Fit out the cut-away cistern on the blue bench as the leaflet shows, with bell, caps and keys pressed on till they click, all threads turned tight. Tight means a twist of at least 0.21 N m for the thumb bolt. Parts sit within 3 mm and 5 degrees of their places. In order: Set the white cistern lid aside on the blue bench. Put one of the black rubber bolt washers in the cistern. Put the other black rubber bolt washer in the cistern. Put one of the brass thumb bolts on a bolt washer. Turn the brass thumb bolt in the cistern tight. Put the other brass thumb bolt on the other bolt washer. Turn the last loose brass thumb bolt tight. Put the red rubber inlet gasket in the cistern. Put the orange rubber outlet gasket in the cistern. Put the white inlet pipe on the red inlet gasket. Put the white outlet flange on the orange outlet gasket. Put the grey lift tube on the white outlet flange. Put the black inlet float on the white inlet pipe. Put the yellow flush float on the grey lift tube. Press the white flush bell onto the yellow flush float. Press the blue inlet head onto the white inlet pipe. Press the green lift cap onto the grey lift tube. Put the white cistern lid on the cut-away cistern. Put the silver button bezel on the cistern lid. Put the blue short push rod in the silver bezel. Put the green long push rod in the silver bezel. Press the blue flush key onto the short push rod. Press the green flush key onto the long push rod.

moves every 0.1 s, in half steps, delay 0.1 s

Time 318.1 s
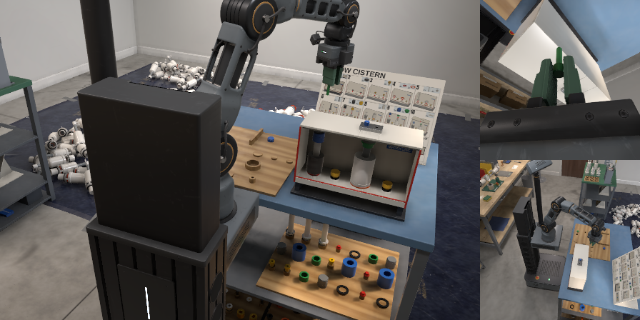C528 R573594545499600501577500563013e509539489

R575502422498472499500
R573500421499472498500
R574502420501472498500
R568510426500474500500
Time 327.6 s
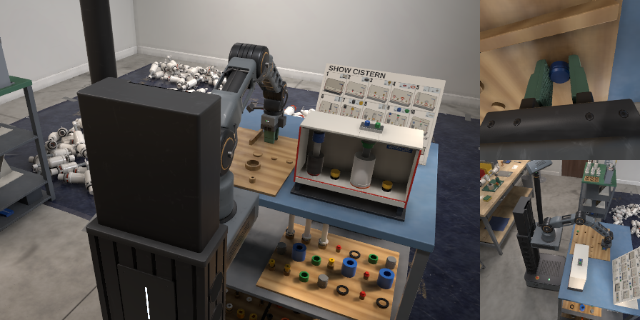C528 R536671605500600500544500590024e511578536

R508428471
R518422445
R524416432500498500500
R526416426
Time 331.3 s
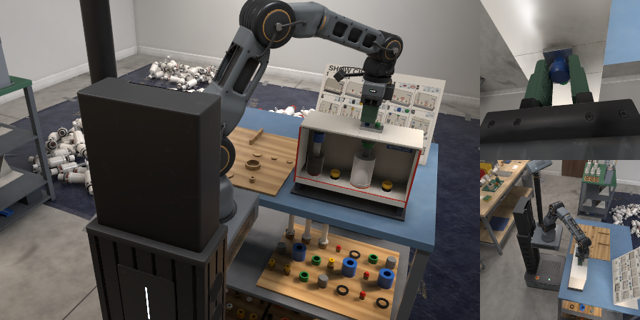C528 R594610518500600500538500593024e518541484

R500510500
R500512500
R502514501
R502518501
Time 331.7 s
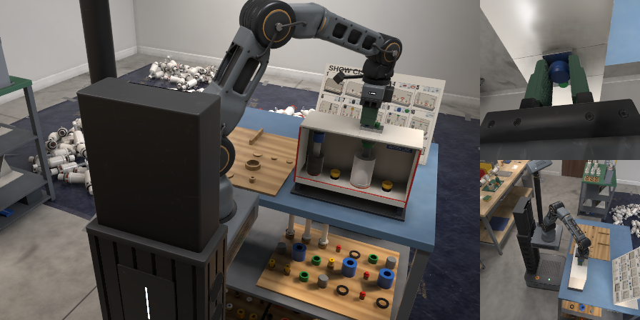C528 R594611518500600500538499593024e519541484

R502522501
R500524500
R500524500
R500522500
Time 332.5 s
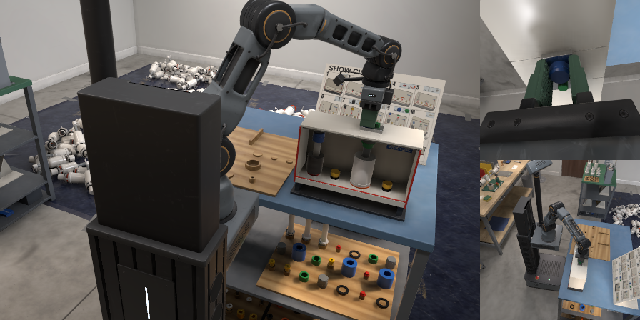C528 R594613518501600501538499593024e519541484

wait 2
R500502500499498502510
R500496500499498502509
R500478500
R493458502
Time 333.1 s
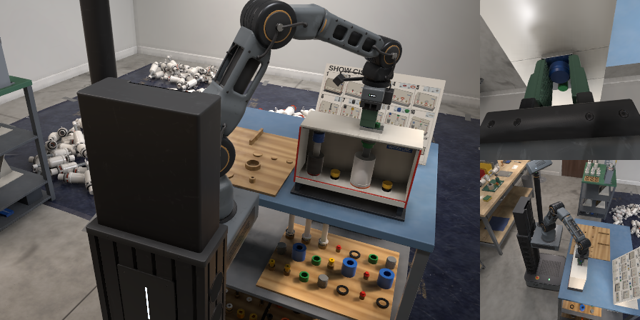C528 R594613518500600500537500593029e519541484

R465458519
R433470537
R412488551498500499500
R404496555
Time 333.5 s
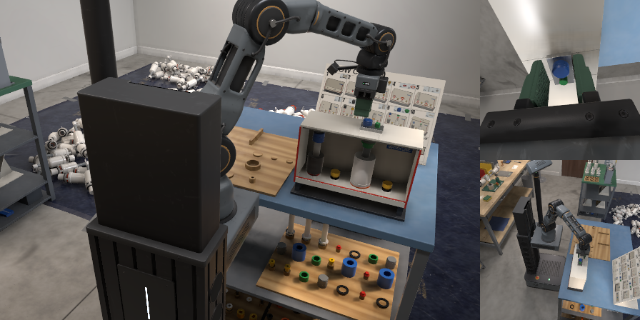C528 R587605521500600500537500593033e513539483

R403500555
R401500554
R401500554
R403502555
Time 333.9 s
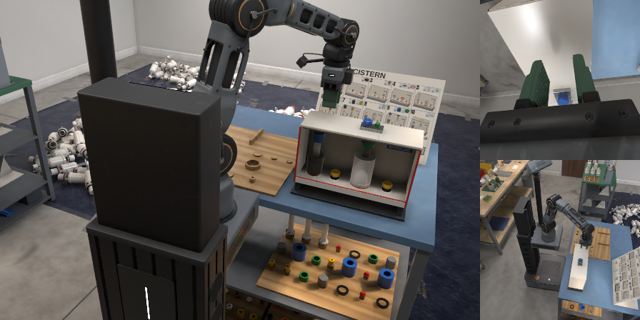C528 R567605533501600500537500593033e502535482

R401506552
R400510550499500502508
R400522543
R402534536
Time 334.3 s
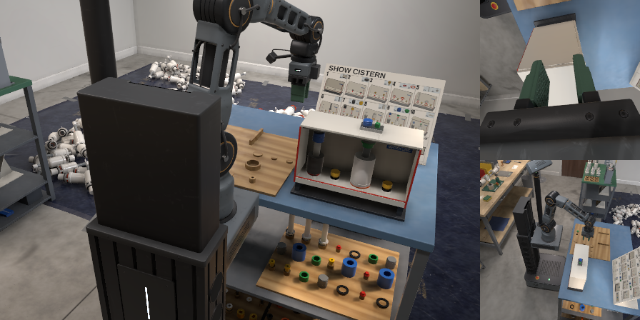C528 R546606543501600499537500593033e495534480

R403548526
R405558518
R409564511
R412568509
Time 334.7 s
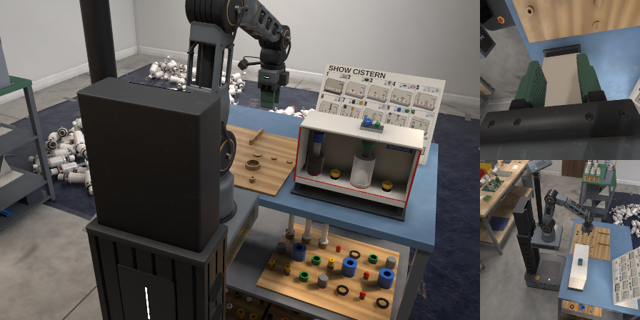C528 R526615549500600499537501593041e491534479

R412570508
R410572507
R410570507
R410570509
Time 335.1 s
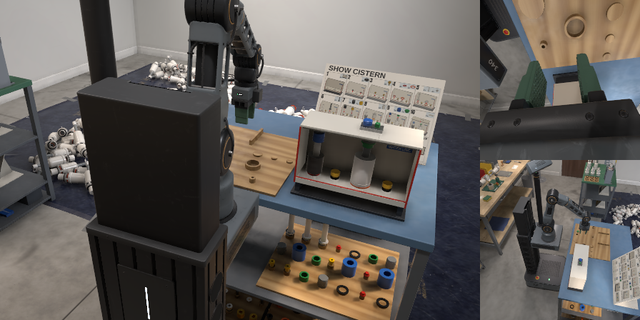C528 R508629551500600499537501593041e489534481

R412568509
R412570508
R410570507
R410570507
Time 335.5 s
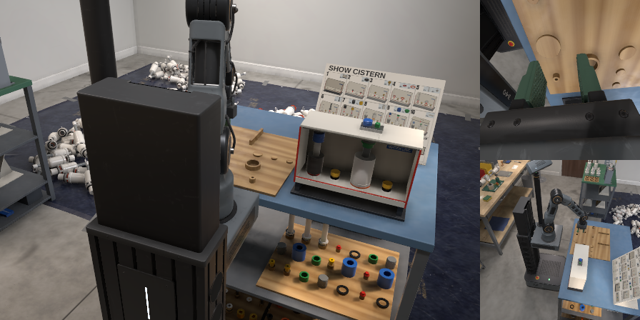C528 R489643552500600499537501593041e487536490

R412570508501500502500
R419568507
R442560506
R468548503
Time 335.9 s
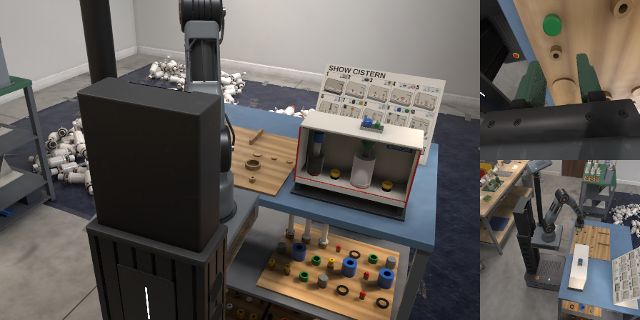C528 R471658553500600499537501593041e480540503

R489528501
R498510501
hold
hold
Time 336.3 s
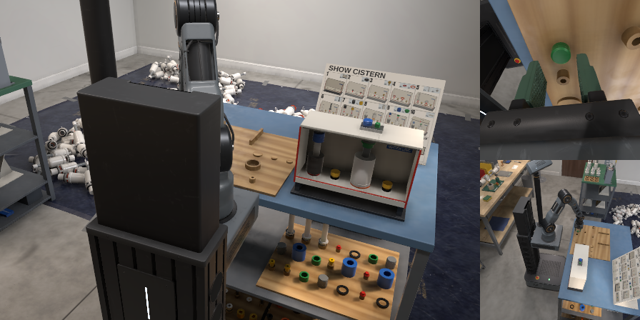C528 R467664554499600499537501593041e478543508

R499514504
R498528506502502499500
R499534504
R499530502
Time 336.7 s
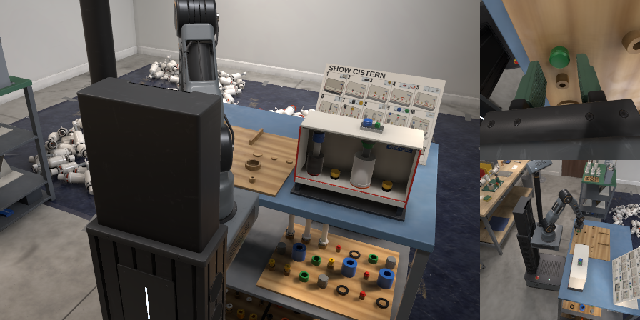C528 R467667554500600500538500593041e477545511

R502518501
hold
hold
R501500498500500500472
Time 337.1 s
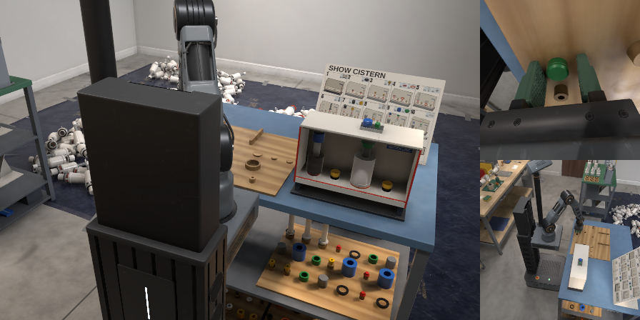C528 R467671555500600501538500592041e476547514

hold
hold
hold
hold
hold
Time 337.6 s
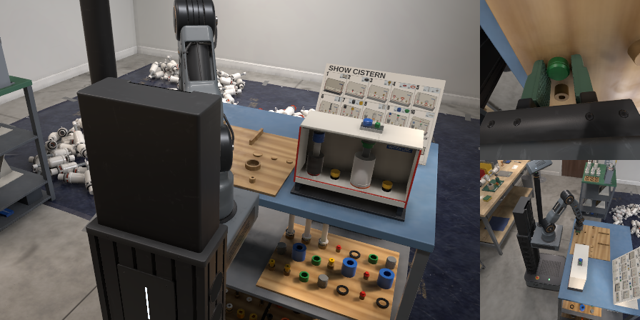C528 R467671555500600500538500592026e476547514

hold
hold
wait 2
R500478500
R504454499
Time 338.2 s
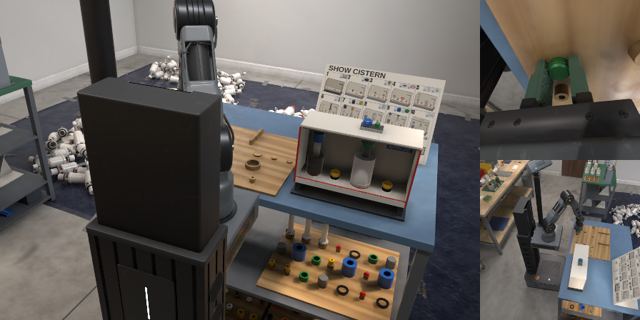C528 R467671555500600500538500592024e476547514

R530436496
R561432493
R579430492
R584432491
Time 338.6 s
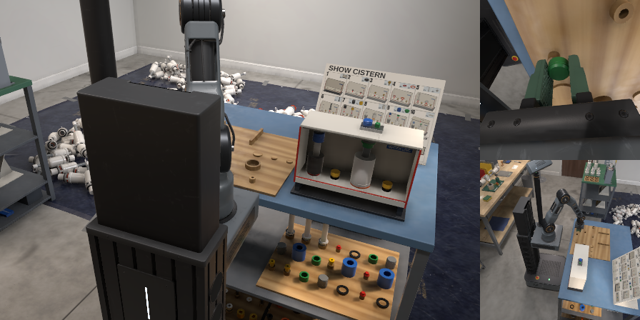C528 R475658554499600501538499592024e481541504

R586430490
R586432490
R586432490
R586432492
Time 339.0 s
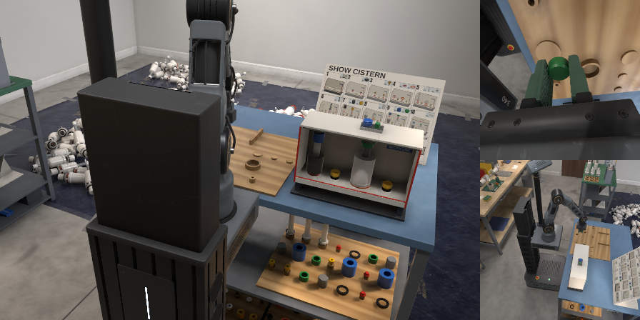C528 R493643552499600501538499592024e488536491

R586432492
R588430491
R588430491
R588430492
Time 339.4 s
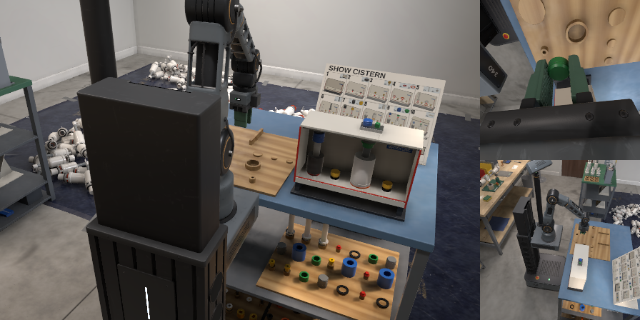C528 R511629550499600501538499592024e490534481

R588432492
R588432492
R589434489498500499500
R592438485
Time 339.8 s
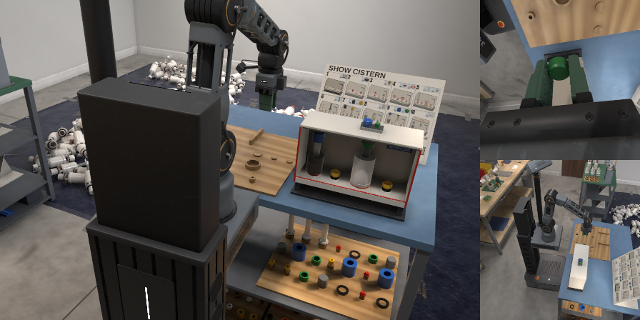C528 R529614548500600501538499592024e491533478

R594450478
R596462470
R599474462
R601484455
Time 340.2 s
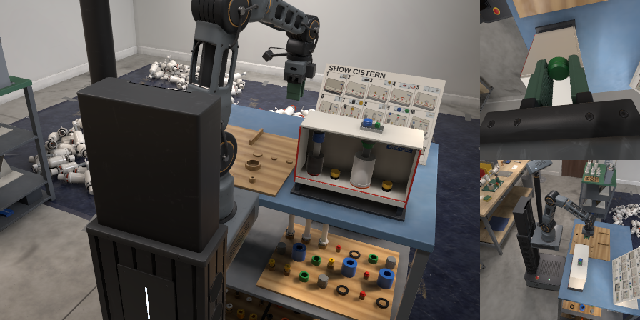C528 R549604543499600500538500592024e494534480

R600492450
R599498448
R599502448
R599502448
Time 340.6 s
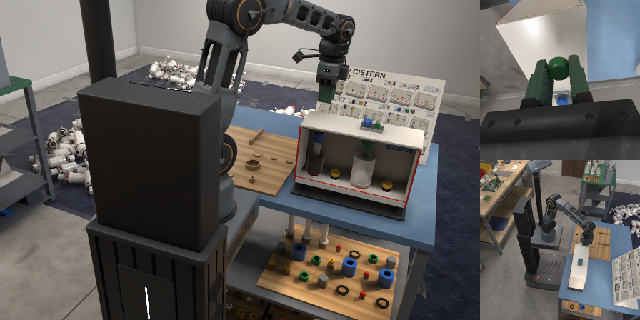C528 R569603532499600500538500592024e502535482

R599502448
R597502447
R597502447
R591504452
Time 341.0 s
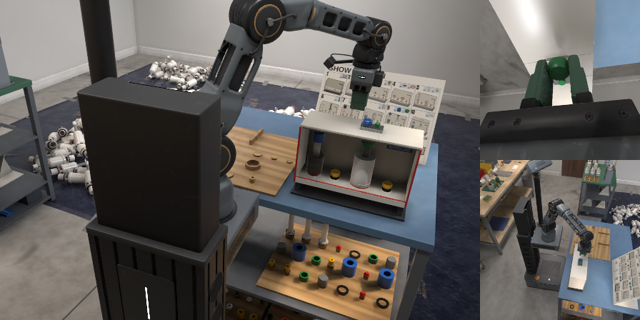C528 R590603521499600500538500592024e513539484

R567516465
R537526480
R515522492
hold
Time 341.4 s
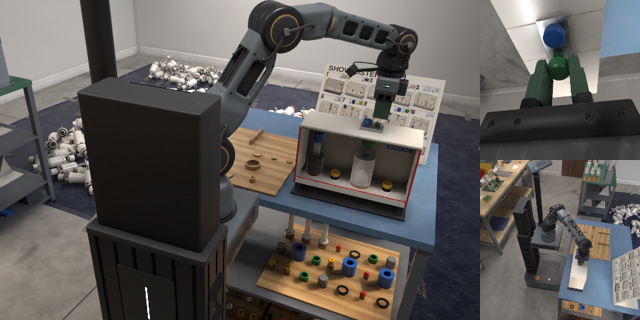C528 R601606515500600500538500592024e523543484

hold
R499500502500498500500
hold
hold
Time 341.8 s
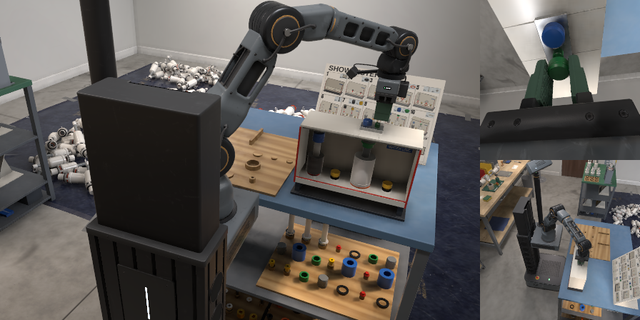C528 R602607515500600500537500593024e523544484

hold
R501504498
R501508498
R501512498
R502512499
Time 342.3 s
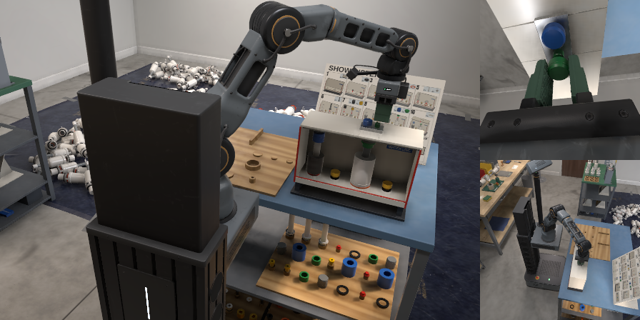C528 R602608515500600500537500593024e524544484

R502512499
R501510498
R500510500
R500510500
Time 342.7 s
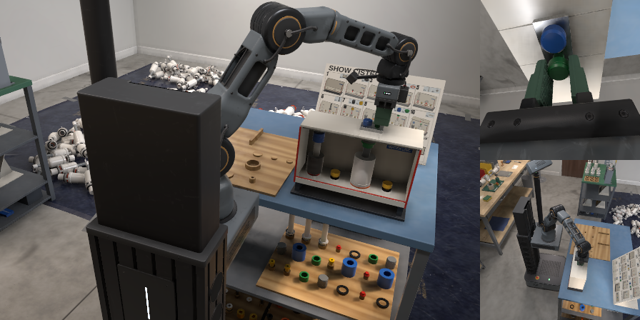C528 R602610514500600500537500593024e524544484

R500512500
R500512500
R500514500
R500518500498500499500
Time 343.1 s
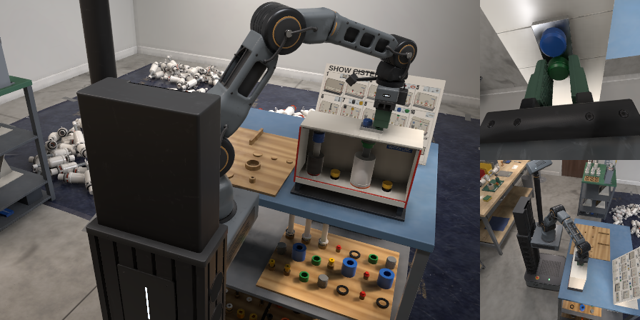C528 R602611514500600500537500593024e524544484

R500522500
R500522500
R500522500
R500522500
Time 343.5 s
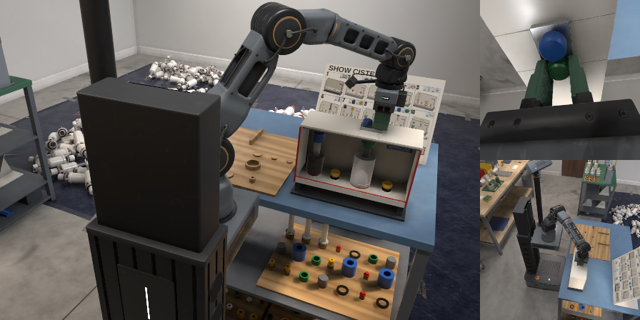C528 R602613514501600500537500593024e525544484

hold
R502500501
hold
hold
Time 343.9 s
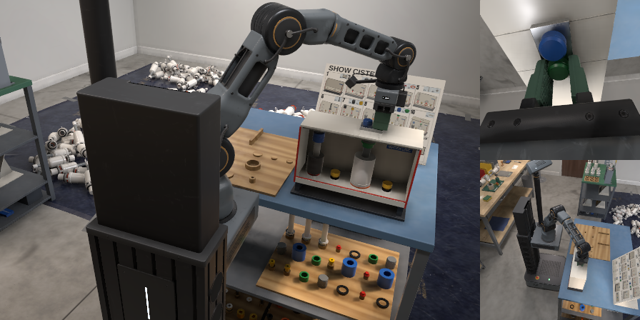C528 R602613514500600500537500593024e525544484

R500502500
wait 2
R499500498
R497500497
hold
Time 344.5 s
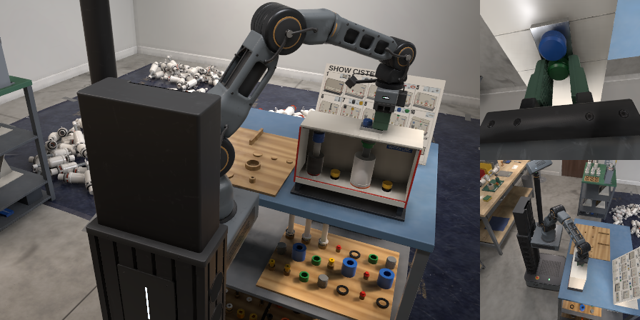C528 R602613514500600500537500593024e525544484

R496500499
R498500499
R498500499500500500510
hold
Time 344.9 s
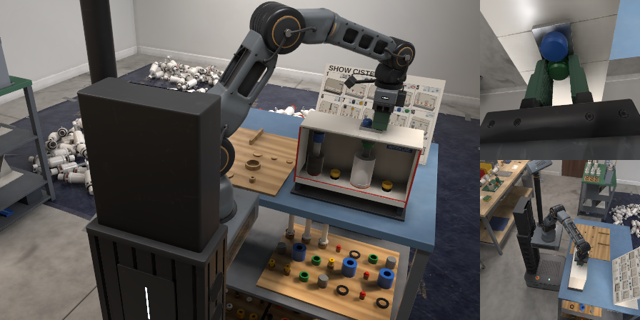C528 R602613514500600500537500593024e524544484

hold
hold
R500496500
R500478500
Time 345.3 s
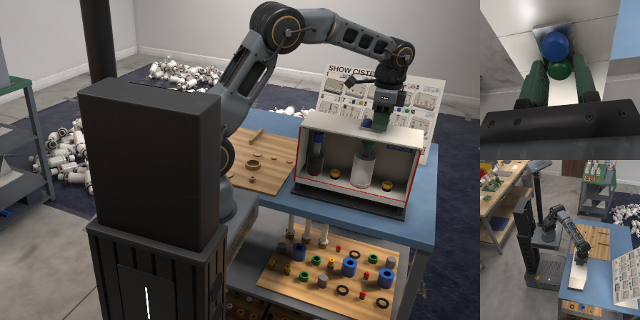C528 R601613514500600500537500593034e524544484

R500460500500502500500
R494456492504512501500
R487464486506522502500
R481476480507530504500
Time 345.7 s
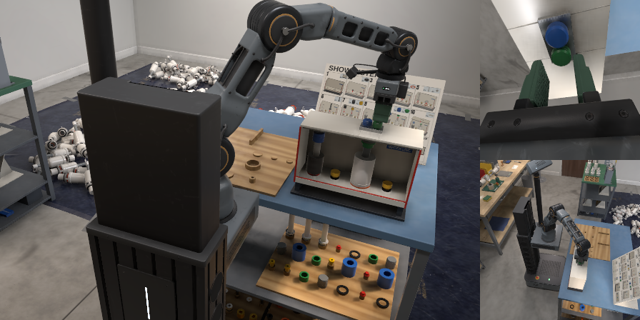C528 R601606513500600501542499591034e522543483

R480484477509534505500
R480488477509536505500
R480488477510536503500
R480490477509536505500
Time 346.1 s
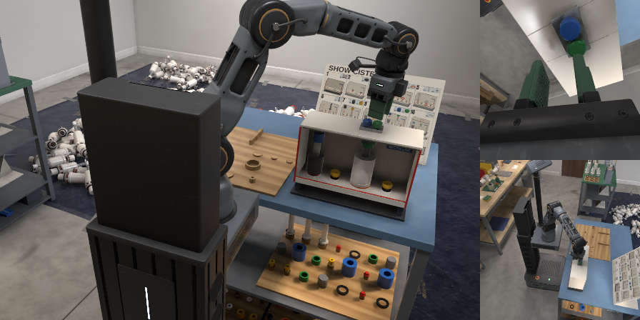C528 R597602508498600508563495577034e518540480

R480488475509536505500
R480488475509534505500
R480488477510534503500
R480488477508536502500
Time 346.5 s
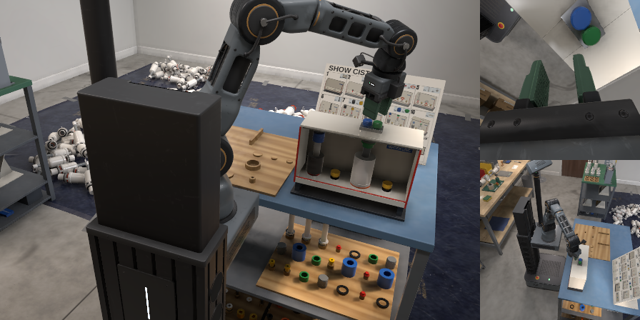C528 R592600503498599515581493558034e512538476

R482488478509536505500
R480488477509536505500
R480490477509536505500
R480488477509534505500
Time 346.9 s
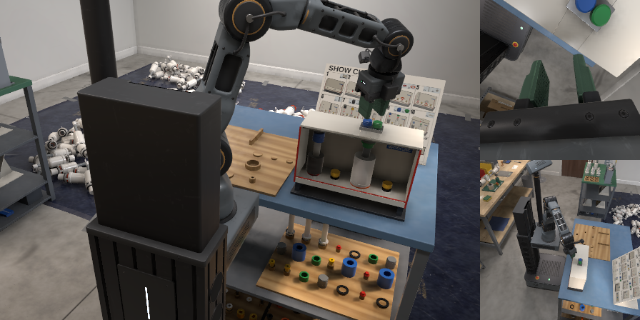C528 R588597499501598522593492535034e506535473

R482488478509534505500
R482488476509534505500
R482488476508534502500
R482488478508536502500
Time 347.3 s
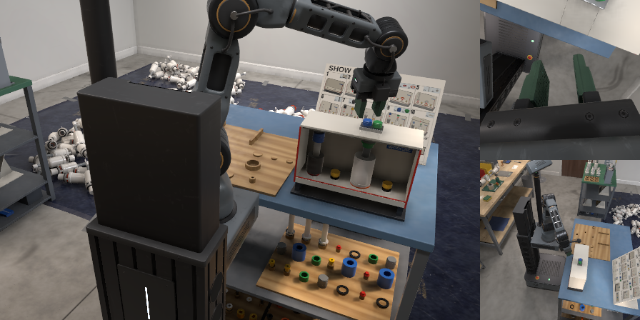C528 R584595494504596528599493510034e500534471

R480488477509536505500
R482490476509534505500
R482490476509536505500
R483490478509536505500
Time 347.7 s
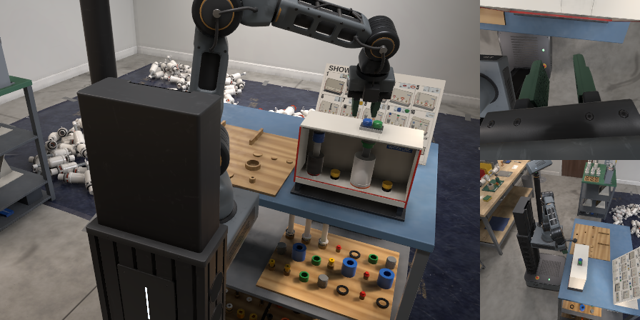C528 R580592489509594532599496484034e493533470

R485494481507532504540
R488508484506522502540
R490518491504512501540
R495516494502506501540
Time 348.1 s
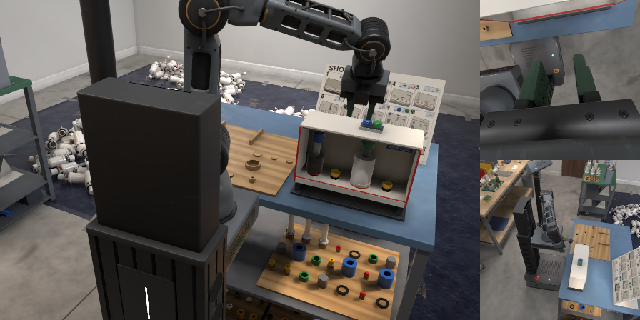C528 R577592485514593535593500464039e487533470

R499508498500502500537
hold
hold
hold
